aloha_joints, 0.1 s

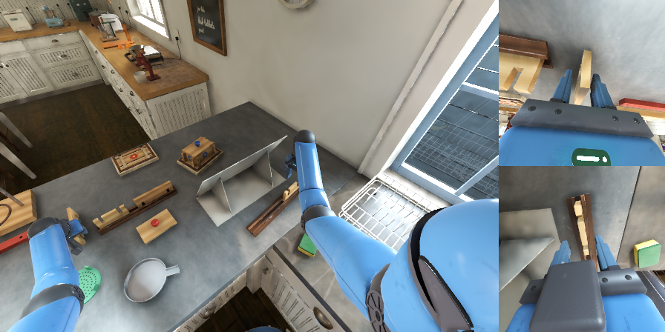R joints 20 38 66 1 -104 43, 615 -408 117, 0 1 -100, -89 -45 0, 50. L joints 27 40 43 4 -55 -8, 689 507 35, 44 16 -88, -35 94 0, 36. Torso joints 816. Base. Head -19 46. Camera 107 -26 827, 66 -22 -72, -32 -95 0
[0.464, 0.694, 0.752, 0.065, -0.962, -0.135, 0.38, 0.349, 0.660, 1.151, 0.011, -1.815, 0.758, 0.53, 0.816, 0.000, 0.000, 0.000, -0.323, 0.805]

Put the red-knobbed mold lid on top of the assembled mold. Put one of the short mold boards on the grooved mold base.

[0.465, 0.676, 0.835, 0.062, -1.027, -0.130, 0.38, 0.350, 0.659, 1.152, 0.011, -1.816, 0.758, 0.53, 0.816, 0.000, 0.000, 0.000, -0.323, 0.806]
